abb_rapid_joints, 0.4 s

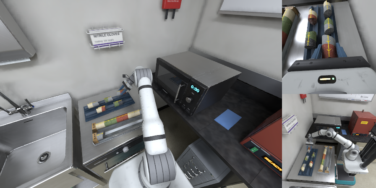R joints 19 61 63 -133 -80 -128, 721 -54 82, 1 76 -65, 100 -1 1, 47. Torso joints 520. Base. Camera -1 111 708, 65 -35 -67, -47 -88 0
MoveAbsJ [18.8,60.7,63.3,-132.7,-80.3,-127.6], vmax, fine, tool0;
g_MoveTo 46.9;
Set_torso [520.3];
Set_base [0.0,0.0,0.0];

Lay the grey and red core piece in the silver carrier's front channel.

MoveAbsJ [18.3,46.8,86.1,-130.4,-73.5,-133.6], vmax, fine, tool0;
g_MoveTo 37.0;
Set_base [-0.1,0.0,0.0];
